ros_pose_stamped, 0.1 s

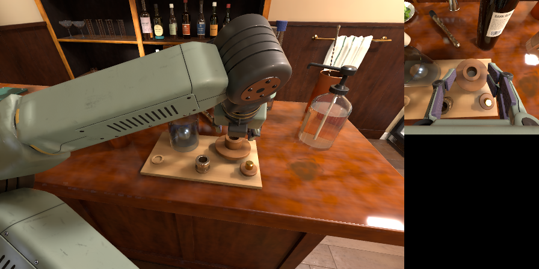R 599 -20 93, 61 -3 -79, -5 -100 1, 66. Base. Head 8 37. Camera 242 12 341, 79 11 -60, 14 -99 0
pose: {position: {x: 0.5994, y: -0.0199, z: 0.0932}, orientation: {x: 0.945, y: -0.022, z: 0.325, w: 0.010}}
gripper: {position: 0.0659}
base: {forward: 0.0000, left: 0.0000, turn_left: 0.000}
head: {pan: 0.137, tilt: 0.647}

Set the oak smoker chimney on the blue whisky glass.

pose: {position: {x: 0.6015, y: -0.0207, z: 0.0862}, orientation: {x: 0.945, y: -0.024, z: 0.325, w: 0.006}}
